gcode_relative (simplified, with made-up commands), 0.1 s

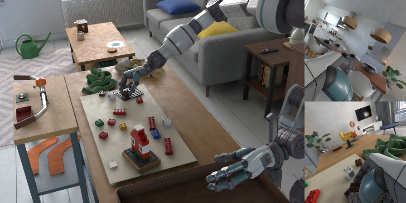R 439 -805 43, 67 36 -65, 45 -89 -3, 12, tips 21 35 153, 23 82 154, 9 54 85. L 762 120 287, 57 -72 -39, -82 -53 -22, 119, tips 21 14 152, 30 -130 154, 6 -130 154. Base. Camera 1413 649 1030, -53 -67 -52, -77 64 -4

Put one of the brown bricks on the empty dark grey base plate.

T1 G91 G1 X0.0 Y0.0 Z0.0 A0.0 B0.0 C0.0 S0.0
T1 M100 (middle) 0.0 0.1 -1.9
